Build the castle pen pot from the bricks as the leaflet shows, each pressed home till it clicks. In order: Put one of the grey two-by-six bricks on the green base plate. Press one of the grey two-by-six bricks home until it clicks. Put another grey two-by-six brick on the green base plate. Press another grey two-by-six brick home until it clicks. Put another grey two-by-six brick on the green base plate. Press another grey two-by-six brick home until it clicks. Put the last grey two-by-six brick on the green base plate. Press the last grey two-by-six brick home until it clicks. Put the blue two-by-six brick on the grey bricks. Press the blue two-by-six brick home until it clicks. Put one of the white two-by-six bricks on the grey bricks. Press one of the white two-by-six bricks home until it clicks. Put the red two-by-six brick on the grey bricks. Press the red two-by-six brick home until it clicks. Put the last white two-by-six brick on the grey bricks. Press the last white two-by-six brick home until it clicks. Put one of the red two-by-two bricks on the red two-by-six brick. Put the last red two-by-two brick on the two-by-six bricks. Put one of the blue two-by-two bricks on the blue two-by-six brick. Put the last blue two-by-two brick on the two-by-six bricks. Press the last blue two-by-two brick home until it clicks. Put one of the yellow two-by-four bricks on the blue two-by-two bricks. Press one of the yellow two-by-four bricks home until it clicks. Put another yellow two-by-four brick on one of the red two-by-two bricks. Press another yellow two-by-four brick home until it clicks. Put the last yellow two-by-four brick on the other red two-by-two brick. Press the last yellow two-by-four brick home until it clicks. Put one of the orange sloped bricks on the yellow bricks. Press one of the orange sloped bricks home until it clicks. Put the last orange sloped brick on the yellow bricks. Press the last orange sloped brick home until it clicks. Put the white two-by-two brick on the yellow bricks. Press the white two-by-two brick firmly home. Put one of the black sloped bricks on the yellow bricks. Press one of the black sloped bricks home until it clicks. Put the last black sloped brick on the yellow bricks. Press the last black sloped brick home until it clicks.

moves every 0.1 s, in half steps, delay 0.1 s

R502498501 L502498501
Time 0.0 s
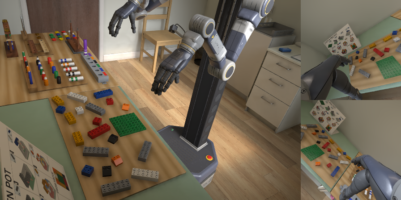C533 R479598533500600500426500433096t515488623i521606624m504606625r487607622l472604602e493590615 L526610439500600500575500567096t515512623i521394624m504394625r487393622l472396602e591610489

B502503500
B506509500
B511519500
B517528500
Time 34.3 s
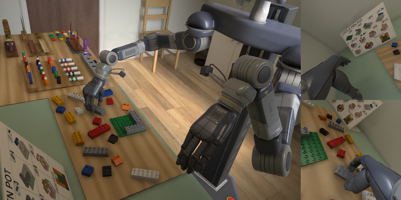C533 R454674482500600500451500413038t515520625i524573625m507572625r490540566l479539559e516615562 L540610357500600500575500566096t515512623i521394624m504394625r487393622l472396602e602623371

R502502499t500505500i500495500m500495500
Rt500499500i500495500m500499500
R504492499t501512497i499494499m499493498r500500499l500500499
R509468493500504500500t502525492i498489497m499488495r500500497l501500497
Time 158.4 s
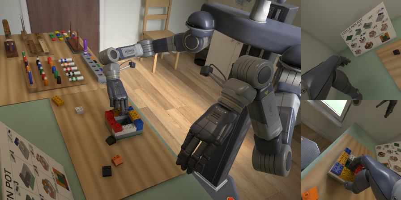C533 R484660465502600500546499411038t515520624i524573625m506573625r490540564l478539557e508620551 L540610357500600500575500566096t515512623i521394624m504394625r487393622l472396602e602623371

R491472519508500506500r500500502e487470506
R482488532513498511500l500500502e490472507
R488500524510498507500
R498508509505500503500l501500501
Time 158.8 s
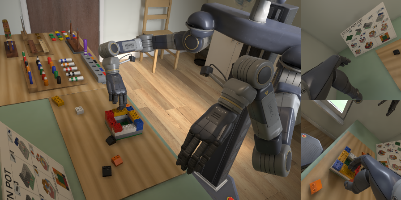C533 R481657470496600507546508412038t515520624i524573625m506573625r490540566l478539559e507615553 L540610357500600500575500566096t515512623i521394624m504394625r487393622l472396602e602623371

R501514502
R502518499
R501520502i500502500
R499524504m500503501
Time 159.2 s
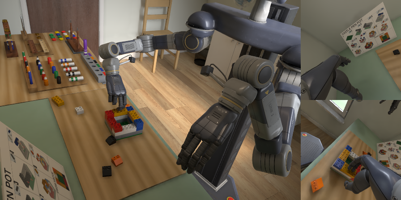C533 R481659470496600506546507411036t515520624i524570625m506571624r490540566l479539560e507616552 L541609357500600500575500566096t515512623i521394624m504394625r487393622l472396602e602623371

R498528507i500504501m501503502
R498530507t500501500m501504502
R501528502i500506501m501505503
R503528497i500507502
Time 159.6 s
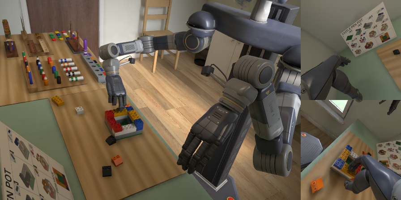C533 R481660470496600505546506411034t515521624i523569624m506570623r490540566l479539560e508617553 L541609357500600500575500566096t515512623i521394624m504394625r487393622l472396602e602623371

Ri500508502m501507504
R502526499i500511502m501509505
Ri500512502m501510505
Ri501514502m501512505
R501522502i501515503m501513506
R498502509i501516502m501514506
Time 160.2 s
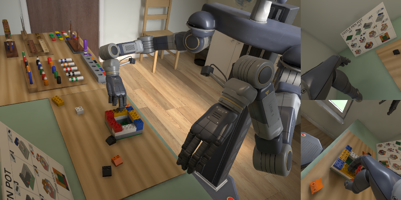C533 R481660470496600505546506411032t515521624i523567624m506568623r490540566l479539560e508617552 L541610357500600500575500566096t515512623i521394624m504394625r487393622l472396602e602623371

R490482515506502500500t500496500i501520501m501517505
R466478518504516499500i500516500m500515503e493476506
R437480520500532500500i500507500m500506500e495478505
R414490526498544501500i500493500m499494498e496488501
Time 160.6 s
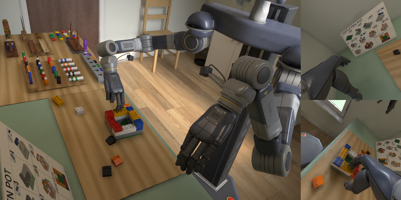C533 R475656473498600507538508408054t515518624i524588626m507586629r490540566l479539560e507614554 L540610357501600500575500566096t515512623i521394624m504394625r487393622l472396602e602623371

R398500529498550501500i500490499m500491497e495496495
R390506529496552501500i500491499e491496490
R390510529496554501500e488496487
R392512529496554501500e484496482
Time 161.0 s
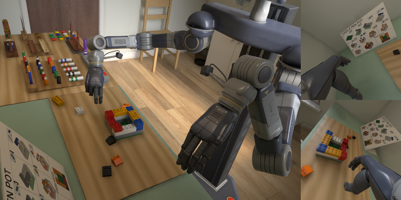C533 R452657479500600505501505400046t515517624i524578625m507578626r490540566l479539560e505613552 L540609357500600500575500566096t515512623i521394624m504394625r487393622l472396602e602623371

R394514528496554501500e481496476
R392516529497554503500e477494471
R393520526497552503500e473494464
R397522525497550503500
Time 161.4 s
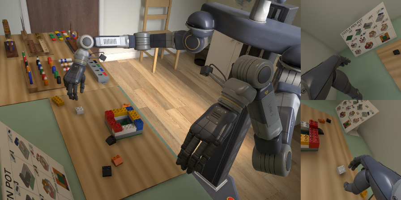C533 R427660485502600502461502408045t515517624i524577625m507577626r490540566l479539560e500611546 L540610357500600500575500566096t515512623i521394624m504394625r487393622l472396602e602623371

R407522524499548504500
R428522518499538504500
R451522512499526504500
R477514507
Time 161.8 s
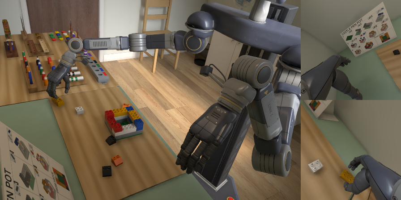C533 R409665490501600499434500425045t515517624i524577625m507577626r490540566l479539560e496611537 L540610357500600500575500566096t515512623i521394624m504394625r487393622l472396602e602623371

R494504502501504502500
R502498499
hold
hold
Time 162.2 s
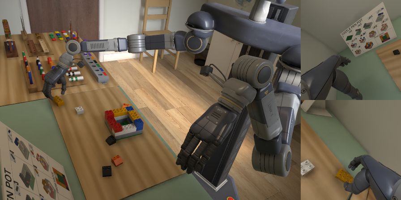C533 R406667491500600500431500428045t515517624i524577625m507577626r490540566l479539560e496611537 L540610357500600500575500566096t515512623i521394624m504394625r487393622l472396602e602623371

hold
R503496497
hold
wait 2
R502506499500502500500
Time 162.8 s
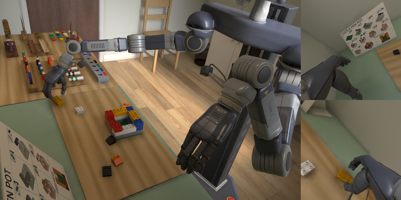C533 R406667490500600500431500427045t515517624i524577625m507577626r490540566l479539560e496611536 L540610357500600500575500566096t515512623i521394624m504394625r487393622l472396602e602623371

R502516499
R504524499502502499500
R504526501t500503500i500496500m499495499
R504520501m499494499
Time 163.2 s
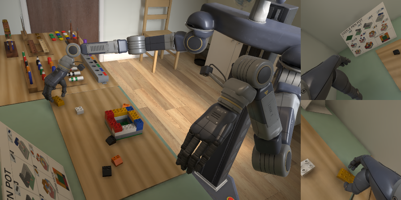C533 R407672491500600500430501429044t515517624i524576625m507576625r490540566l479539560e496613535 L540610357500600500575500566096t515512623i521394624m504394625r487393622l472396602e602623371

R502512499t500507500i500492500m500491500
R502504499t500511500i500490500m500496500
Ri500496500m500496500
Rt500498500i500498500m500495500
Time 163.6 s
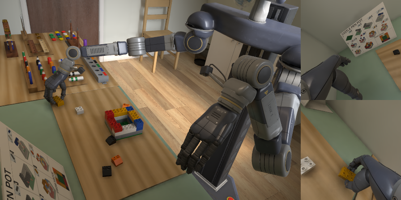C533 R406674490500600500430501428029t515525625i524568626m506569625r490540566l479539560e496614534 L540610357500600500575500566096t515512623i521394624m504394625r487393622l472396602e602623371

R508494498501498502500t501510497i499494498m500494498r500500499l500500499
R527474486501490502500t503524492i498487496m500489495r500500497l500500497e506494521
R551454473498480501500t504535487i498484495m499486494e513488538
R576448462498470501500m499486494r500500497l501500497
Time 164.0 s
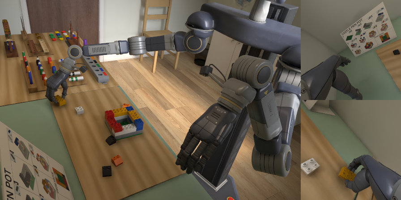C533 R412669487500600500436500423026t515526624i524567625m506567625r490540564l479539557e498613540 L540610357501600500575500566096t515512623i521394624m504394625r487393622l472396602e602623371

R595452452500464500500i498483495m499485494r500500497l501501497
R601456446499460498500r500500497e517498531
R601462446499458498500t503531488i497484495r500500497l500500498e512496521
R601466446500458500500t503529490i497485495m500487495r500500497l500500498e508498514
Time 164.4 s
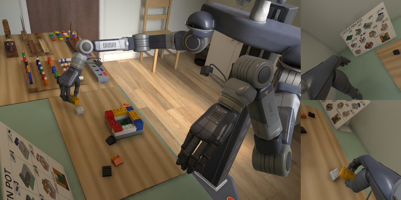C533 R433660476499600500461500408026t515526624i524567625m506567625r490540560l479540554e502613548 L540610357500600500575500566096t515512623i521394624m504394625r487393622l472396602e602623371

R605468445500458500500t503526491i498486496m500488496l500500498e507502509
R605470445499458498500t503524492i499487496r500501498l500501498e501500502
R605472443499458498500t502523493m499489496e496498495
R605476443499458498500t502522493i498488496r499501498l500501499e492500488
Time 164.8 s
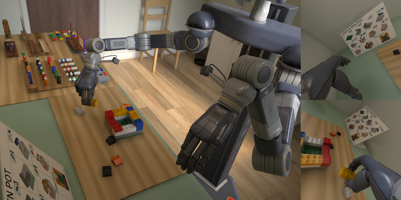C533 R456653464499600500492500400026t515526624i524567625m507567625r491541558l479541552e503613549 L540610357500600500575500566096t515512623i521394624m504394625r487393622l472396602e602623371

R605480443499458498500t502521494i498489497m499490496l500501499e489500482
R605484443500458500500t502520494r499501499e485502477
R605488445500458500500t503523493i499488497r500502499e481500470
R604496448499458498500e479502462
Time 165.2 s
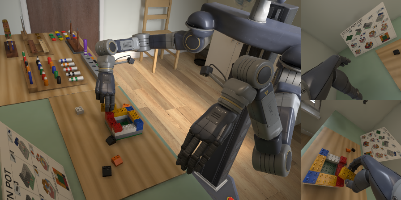C533 R479650452499600500524500403026t515526624i523567625m506567625r490542556l478542551e501613545 L540610357500600500575500566096t515512623i521394624m504394625r487393622l472396602e602623371

R594506450499462498500t503525492i499487496m500488496e481506462
R571520463499472498500
R543528477500482500500
R520520490i498487496
